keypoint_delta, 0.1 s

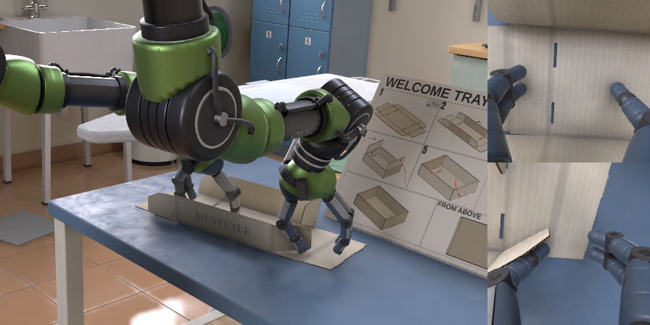R 147 473 1102, 26 96 8, 94 -23 -27, 45, tips 0 -31 146, 12 30 146, -12 30 146. L -40 485 1290, 18 93 31, 80 4 -59, 99, tips 0 58 144, 12 -56 146, -12 -58 146. Base. Camera 504, 1 30 96, 100 -5 0

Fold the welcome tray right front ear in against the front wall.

R497498538489502494494504477t500500500i500501500m500501500 L500515497487504506495496501t500499501i500500500m500502500 B500500500
